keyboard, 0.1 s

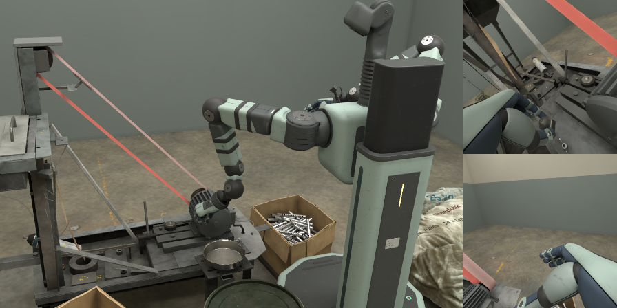R 319 636 1843, -74 65 -18, -22 1 98, 81, tips 13 -10 103, 18 89 104, 3 90 105, -11 90 102. L -76 962 1584, -6 95 31, 99 1 14, 10, tips 11 -24 104, 13 -54 106, 6 -38 53, -8 -36 47. Camera 1130, 1 40 92, 100 -3 0

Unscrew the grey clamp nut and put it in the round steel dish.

L> d14 f6 s16 q3 x10
